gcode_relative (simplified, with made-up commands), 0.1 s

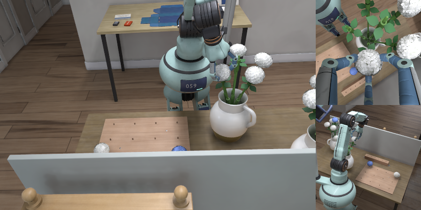R 414 10 400, -19 31 -93, 92 38 -6, 57, tips 0 -35 145, 31 19 146, -32 19 146. Base. Camera 1233 -304 930, -78 6 -63, 13 99 -6

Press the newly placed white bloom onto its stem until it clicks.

G91 G1 X-0.8 Y1.2 Z-2.7 A0.0 B0.0 C0.0 S42.1
M100 (index) 0.2 1.1 0.0
